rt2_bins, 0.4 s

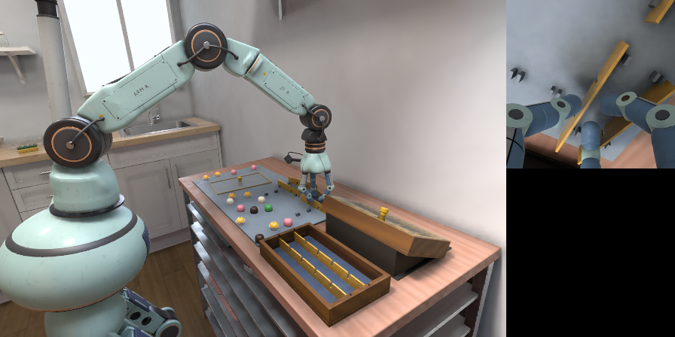R 563 -169 44, -1 0 -100, 100 -2 -1, 20, tips 0 -18 146, 15 9 146, -16 9 147. Base. Camera 28 -789 425, 44 84 -32, 87 -48 -8

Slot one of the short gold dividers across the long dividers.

0 127 129 124 128 128 128 221 128 130 128 127 127 128 130 127 128 128 128 128
